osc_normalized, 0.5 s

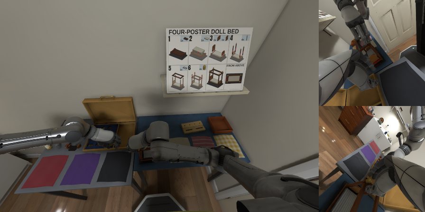R 395 91 206, 27 1 -96, -8 100 -1, 28, tips 15 28 135, 26 73 136, 7 73 135, -11 43 71. L 430 252 167, 0 -1 -100, -3 100 -1, 28, tips 15 -29 134, 25 -73 136, 6 -73 135, -11 -74 131. Base. Head -4 45. Camera 136 -3 784, 70 -5 -71, -7 -100 0

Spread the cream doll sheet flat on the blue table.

[0.021, -0.066, 0.246, -0.002, 0.015, 0.000, 0.45, 0.000, 0.000, 0.000, 0.000, 0.000, 0.000, 0.000, 0.000, 0.000, 0.000, 0.000, 0.000, 0.000, 0.000, 0.000, 0.000, 0.000, 0.000, 0.46, 0.000, 0.000, 0.000, 0.000, 0.000, 0.000, 0.000, 0.000, 0.000, 0.000, 0.000, 0.000, 0.000, 0.000, 0.000, 0.000, 0.000]
